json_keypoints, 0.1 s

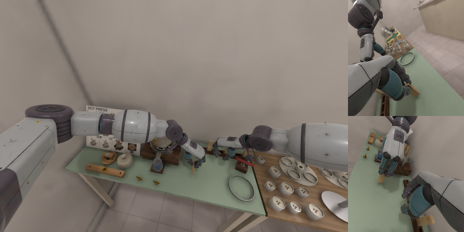R 596 -213 133, 0 0 -100, 62 78 0, 19, tips 21 38 153, 34 78 154, 9 78 154. L 544 -63 113, 1 -5 -100, 10 99 -5, 3, tips 21 -44 153, 33 -67 155, 9 -68 154. Base. Head 6 38. Camera 155 9 746, 78 8 -62, 11 -99 0
{"right": {"points": [596.4, -213.0, 252.6, 584.1, -228.5, 132.6, 608.4, -198.0, 132.6], "thumb": [21.2, 38.3, 153.1], "index": [33.8, 77.6, 154.5], "middle": [9.5, 77.9, 154.3]}, "left": {"points": [542.9, -57.1, 233.3, 544.9, -51.6, 113.0, 542.5, -74.0, 114.0], "thumb": [21.3, -44.3, 152.6], "index": [33.3, -66.5, 155.0], "middle": [8.5, -68.0, 154.2]}, "base": [0.0, 0.0, 0.000], "head": [0.106, 0.667]}

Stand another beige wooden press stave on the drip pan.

{"right": {"points": [596.0, -212.9, 252.4, 583.7, -228.5, 132.5, 608.0, -197.9, 132.4], "thumb": [21.2, 38.4, 153.1], "index": [34.2, 78.5, 155.0]}, "left": {"points": [555.9, -45.3, 280.3, 556.8, -41.1, 159.9, 555.2, -61.1, 160.9], "thumb": [23.5, -63.4, 146.0], "index": [31.4, -55.5, 150.0], "middle": [8.2, -58.9, 149.8]}, "base": [0.0, 0.2, 0.000]}
